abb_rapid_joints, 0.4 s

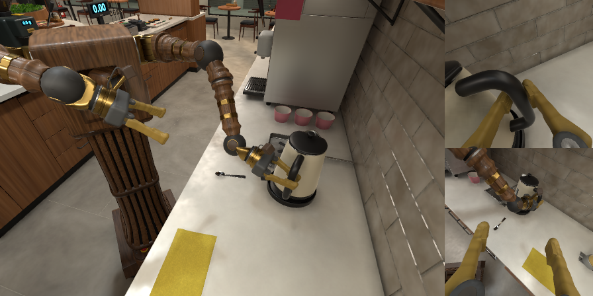R joints 123 12 57 85 -12 -24 130, 538 113 350, 18 80 -58, 97 -25 -3, 100. L joints 104 20 17 66 29 47 141, 734 427 167, 81 51 -28, 52 -85 -4, 15. Torso joints 547. Camera 1018 23 659, -67 38 -64, 48 88 1
T_ROB_R: MoveAbsJ [123.1,12.3,56.9,85.1,-11.7,-23.7,130.0], vmax, fine, tool0;
T_ROB_R: g_MoveTo 99.6;
T_ROB_L: MoveAbsJ [103.7,19.7,16.5,66.2,28.9,46.9,140.9], vmax, fine, tool0;
T_ROB_L: g_MoveTo 14.8;
Set_torso [546.7];

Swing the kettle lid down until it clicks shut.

T_ROB_R: MoveAbsJ [123.2,12.4,56.8,85.4,-11.7,-23.6,130.0], vmax, fine, tool0;
T_ROB_L: MoveAbsJ [101.1,18.9,16.2,64.9,28.2,48.2,140.7], vmax, fine, tool0;
T_ROB_L: g_MoveTo 0.0;
